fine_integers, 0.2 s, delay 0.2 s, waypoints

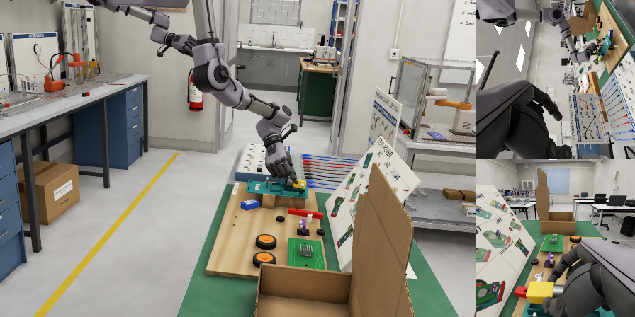R 265 -471 113, 25 -55 -80, -83 -54 12, 9, tips 15 30 124, 22 63 125, 5 46 62, -12 43 56, -28 40 51. L 397 311 430, 75 -44 -50, 33 90 -30, 23, tips 15 -20 124, 23 -73 126, 5 -43 74, -11 -40 66, -27 -37 59. Base. Camera -695 -1337 597, 61 73 -31, 78 -62 6
26470,-47116,11257,23506,-12222,6992,931,1501,2983,12386,2186,6277,12515,500,4551,6244,-1178,4294,5590,-2775,4021,5120,39723,31091,43018,1926,21316,-5290,2253,1544,-2049,12432,2278,-7270,12600,500,-4334,7426,-1130,-3990,6557,-2700,-3740,5930,0,0,0

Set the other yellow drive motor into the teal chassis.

26196,-46990,10783,23541,-12201,6981,0,1811,4400,11977,2088,4904,12026,500,4553,6236,-1170,4302,5592,-2756,4031,5122,39717,31086,43012,1926,21318,-5294,2238,1519,-2019,12434,2338,-7251,12600,500,-4335,7436,-1143,-4022,6529,-2704,-3739,5938,-7,-15,0
